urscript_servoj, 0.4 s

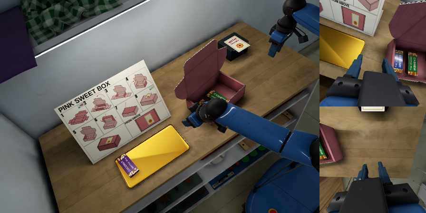R joints 0 -3 110 0 -99 0, 443 -217 161, 14 0 -99, 0 -100 0, 32. L joints 9 -9 100 7 -55 -12, 508 259 116, 60 -1 -80, -1 -100 1, 59. Torso joints 845. Base. Camera 82 612 927, 55 -30 -78, -66 -72 -19
servoj([0.0048, -0.0538, 1.9224, 0.0049, -1.7293, -0.0008]) # right
rq_move(169) # right
servoj([0.1569, -0.1615, 1.7517, 0.1294, -0.9531, -0.2042]) # left
rq_move(94) # left
set_torso([0.845])
set_base([0.000, 0.000, 0.0000])

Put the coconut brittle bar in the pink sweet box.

servoj([0.2531, -0.1657, 1.7517, 0.1878, -0.9506, -0.3176]) # left
